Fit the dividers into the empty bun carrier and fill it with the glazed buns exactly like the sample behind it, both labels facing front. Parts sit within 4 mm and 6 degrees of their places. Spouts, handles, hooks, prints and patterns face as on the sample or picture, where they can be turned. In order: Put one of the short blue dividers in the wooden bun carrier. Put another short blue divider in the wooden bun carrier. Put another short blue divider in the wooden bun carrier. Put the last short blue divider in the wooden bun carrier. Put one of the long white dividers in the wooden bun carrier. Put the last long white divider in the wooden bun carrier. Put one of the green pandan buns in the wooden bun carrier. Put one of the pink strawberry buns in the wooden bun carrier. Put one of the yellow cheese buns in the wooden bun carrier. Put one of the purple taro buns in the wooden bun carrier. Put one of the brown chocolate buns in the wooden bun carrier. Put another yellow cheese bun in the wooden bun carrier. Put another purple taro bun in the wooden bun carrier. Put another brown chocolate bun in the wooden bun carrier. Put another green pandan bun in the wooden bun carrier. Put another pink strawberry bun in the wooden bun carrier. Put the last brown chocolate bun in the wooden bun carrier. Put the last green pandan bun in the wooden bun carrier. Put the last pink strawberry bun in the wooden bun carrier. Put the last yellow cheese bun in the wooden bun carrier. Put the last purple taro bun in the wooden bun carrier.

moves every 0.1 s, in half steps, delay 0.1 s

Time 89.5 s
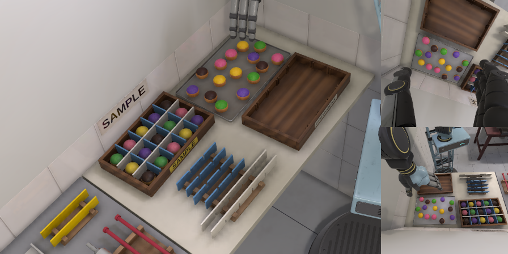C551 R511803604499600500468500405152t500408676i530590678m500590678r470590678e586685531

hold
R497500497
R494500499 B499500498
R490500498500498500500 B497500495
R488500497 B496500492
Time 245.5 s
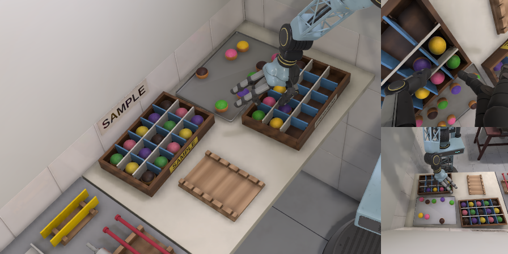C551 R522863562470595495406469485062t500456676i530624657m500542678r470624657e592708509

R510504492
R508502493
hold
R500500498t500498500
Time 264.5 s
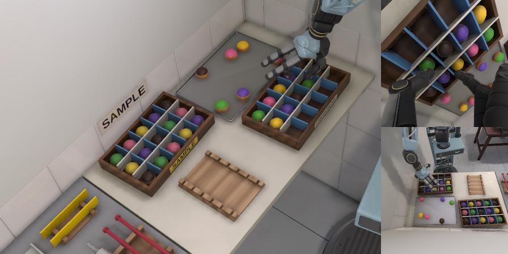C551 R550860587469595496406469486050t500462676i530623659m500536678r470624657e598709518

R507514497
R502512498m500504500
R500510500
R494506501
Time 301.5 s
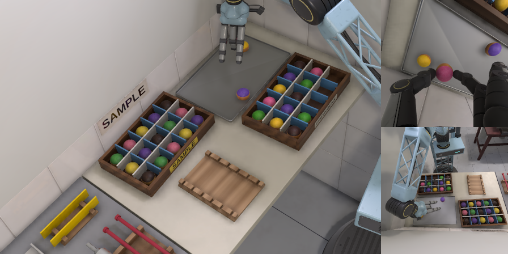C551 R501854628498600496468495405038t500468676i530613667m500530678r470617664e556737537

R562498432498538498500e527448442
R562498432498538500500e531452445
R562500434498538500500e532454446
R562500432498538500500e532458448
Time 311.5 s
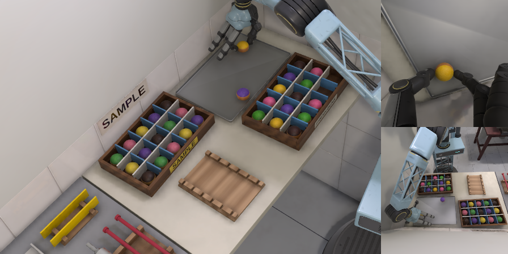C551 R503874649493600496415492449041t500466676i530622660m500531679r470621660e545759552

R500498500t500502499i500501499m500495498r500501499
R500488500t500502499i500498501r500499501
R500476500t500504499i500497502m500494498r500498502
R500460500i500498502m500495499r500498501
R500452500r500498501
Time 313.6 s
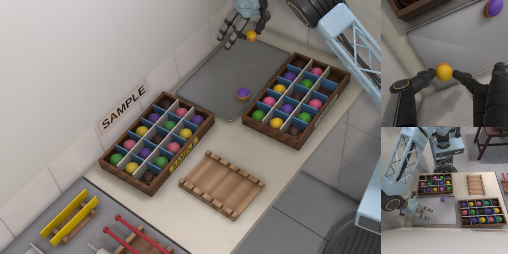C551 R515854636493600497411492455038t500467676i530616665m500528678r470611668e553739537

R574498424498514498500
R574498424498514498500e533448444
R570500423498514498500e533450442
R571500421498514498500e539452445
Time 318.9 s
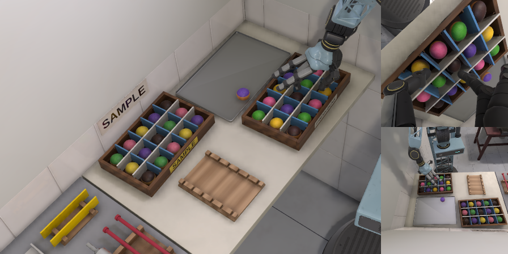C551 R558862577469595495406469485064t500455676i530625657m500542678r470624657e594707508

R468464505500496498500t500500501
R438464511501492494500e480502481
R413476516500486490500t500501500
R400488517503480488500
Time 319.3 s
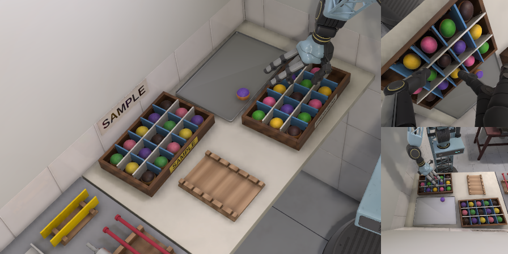C551 R547855579473596494406473480064t500455676i530625657m500542678r470624657e590707505

R398498518503478488500
R398500518505478489500
R396500518505480489500e420534501
R396500516505480489500e420536499
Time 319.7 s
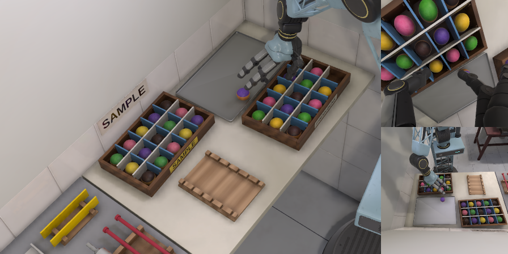C551 R525855583484598493408482464063t500456676i530625657m500542678r470624657e574714506

R396504516506478489500e424540502
R402510517506480491500e427542504
R417526514506484493500e433544508
R439542509503488497500e442540512
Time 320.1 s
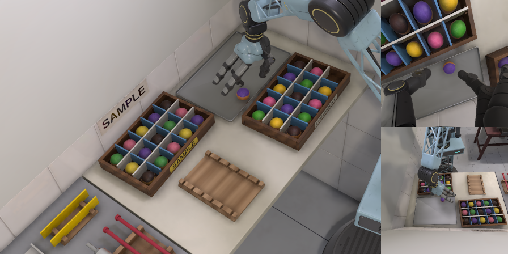C551 R504858586493600495413491451063t500456676i530625657m500542678r470624657e557723507

R468544505502494498500
R491532502
R502516500
hold
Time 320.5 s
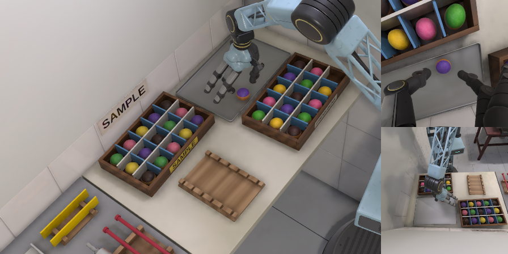C551 R500865586494600496415493448063t500456676i530625657m500542678r470624657e552728509

hold
hold
R500500500
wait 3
R500510500t500503500m500497500
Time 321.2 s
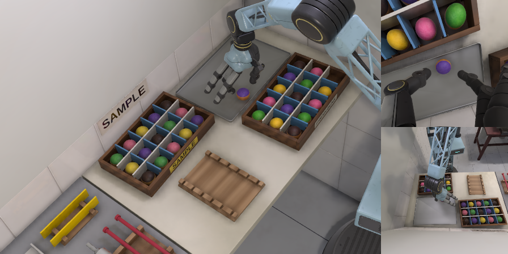C551 R500865586493600496415492449063t500456676i530625657m500542678r470624657e552728509

R500520500t500505500m500495500
R502532502
R502536502t500505500m500495500
R500532500t500505500m500495500
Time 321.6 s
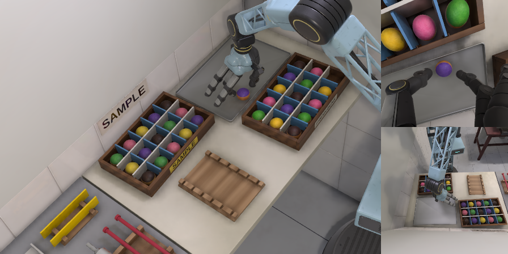C551 R500871587494600496415492449055t500460676i530625657m500538678r470624657e549730511

R498520500t500505500m500495500
R500510500t500505500m500495500
Rt500505500m500495500
Rt500505500m500495500
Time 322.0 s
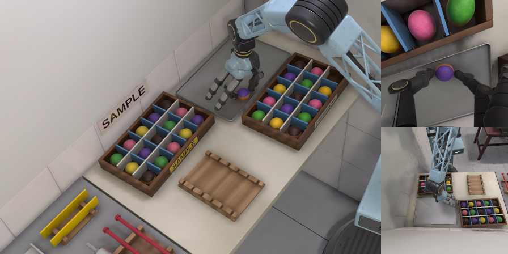C551 R500874587494600496415492449044t500465676i530625657m500532678r470624657e548731512

Rt500505500m500500501
Rt500502499i500498502m500496499r500499502
R500498500t500502499i500493506r500496504
R500488500t500503499m500493498r500494505
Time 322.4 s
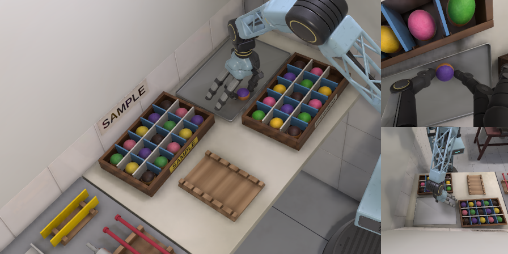C551 R500874587493600496415492449041t500467676i530623658m500531678r470624658e548731512

R500476500i500493506r500493506
R500460500i500494505r500493506
R500450500i500495504r500493505e518482482
R500456500i500498501r500496503e514486483
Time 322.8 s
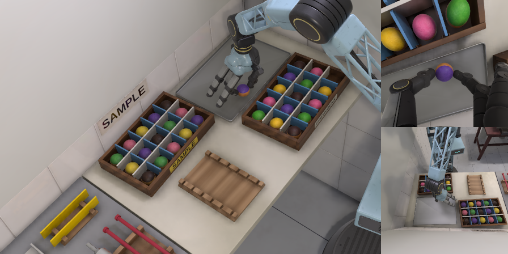C551 R500866587493600496415492448040t500467676i530615665m500530678r470616665e552728510

R500472498r500499500
R500486500i500499500r500498501
Ri500497502
hold
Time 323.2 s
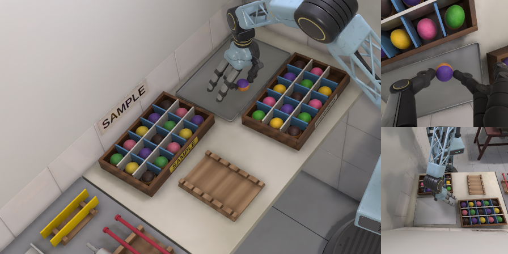C551 R500862587493600496415492449039t500467676i530613666m500530678r470612667e553727508

hold
hold
R502484500
R508468500500502500500
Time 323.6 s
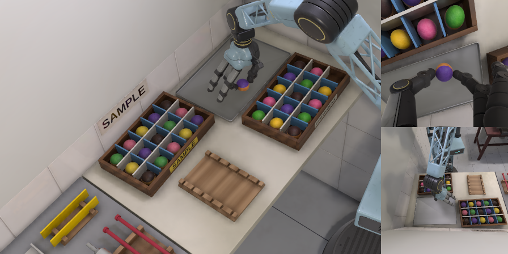C551 R500861587494600496415492449039t500467676i530611667m500529678r470611667e554726508

R536458502500506500500
R569462505500512500500
R595474507500516500500e550466488
R607490507500516498500
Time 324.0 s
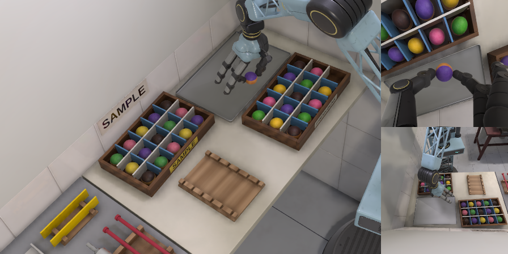C551 R513854588493600497411492455038t500467676i530611667m500529678r470611667e563720506

R609498506500516498500
R611500508500518498500
R611498506500518498500
R611500506499518496500e542480497
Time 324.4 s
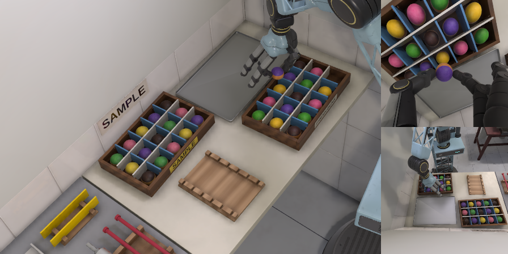C551 R537853589493600498406493467038t500467676i530611668m500529677r470611667e574714505

R609500506499518496500e537484498
R609500508500518498500e539484500
R611500508500516498500e540484503
R609502508500516498500e538488504
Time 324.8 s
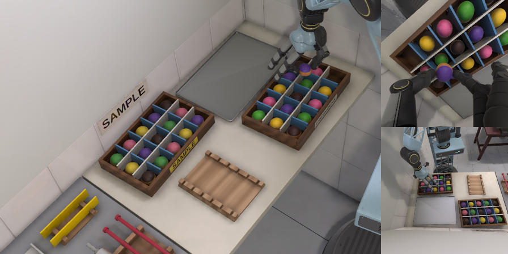C551 R561853591494600499402494479038t500467676i530611668m500529677r470611667e584710506

R601508506498512498500e529492508
R589514505
R563522504500502498500
R532524503
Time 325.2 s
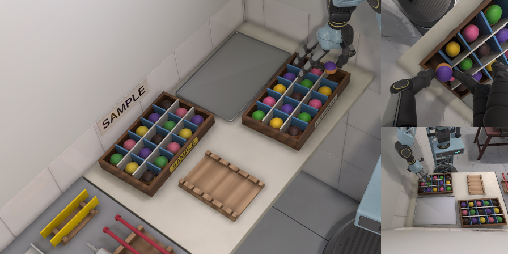C551 R579856592494600499401494485038t500467676i530611668m500529677r470611667e589709509

R510516500
hold
hold
hold
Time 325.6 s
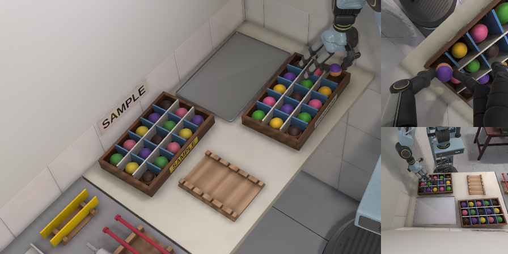C551 R581859592495600499401494485038t500467676i530611668m500529677r470611667e588709510

hold
R500512500t500502500m500499500
R500526498t500499500m500499500
R500526500m500501500
R502516500
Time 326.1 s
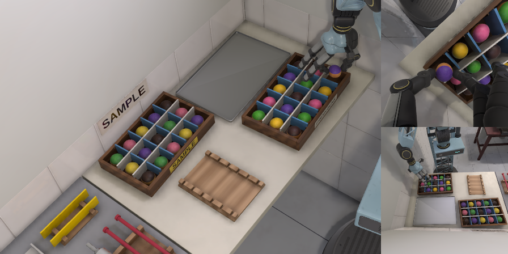C551 R581862592495600499401495485039t500467676i530611668m500529678r470611667e586711512

Rt500499500m500502500
R498498498t500497500i500503498m500503500r500503498
R496486499499500506500i500508494m500504500r500508494
R494478499497500512500i500510492r500510492
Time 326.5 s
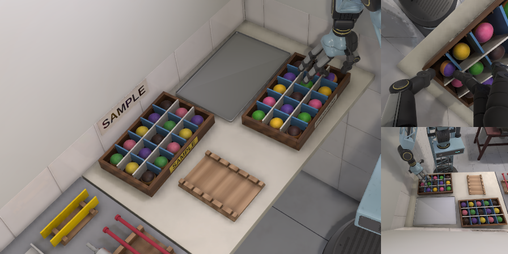C551 R580863592494600499401494485043t500465676i530612667m500531678r470612666e587710512

R484480499497500524500i500510492r500509493
R472488496495500532500r500507495
R470492495495500530500i500504497
R474496496497500522500i500502498
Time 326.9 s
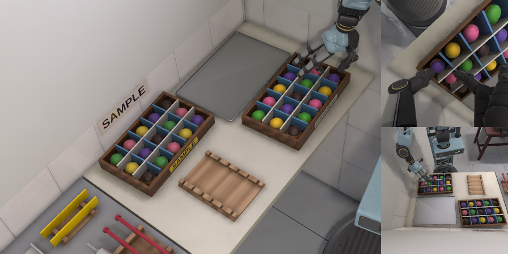C551 R576859592477597496404477486046t500464676i530623658m500534678r470624658e594709514

R484498497499500512500
hold
R500500500500500502500
Rr500500499
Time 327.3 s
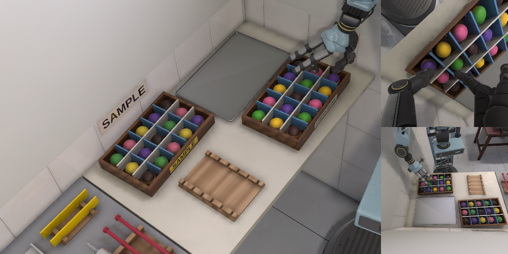C551 R573859591470595496406470486047t500464676i530624657m500534678r470624657e595709515

hold
Rr500501499
hold
hold
